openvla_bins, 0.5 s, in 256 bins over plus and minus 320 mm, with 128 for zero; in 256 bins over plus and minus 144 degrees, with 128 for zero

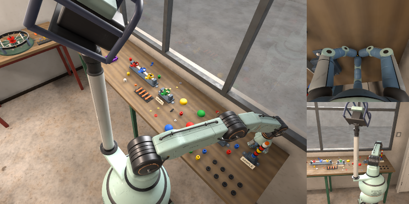R 632 280 1104, 1 64 77, 100 1 -1, 7, tips 0 -12 132, 10 5 133, -11 6 132. Base. Camera 1021, 0 -64 -76

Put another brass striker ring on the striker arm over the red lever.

128 115 113 128 128 128 0 128 128 128 128 128 128 128 128 128 128 128 128
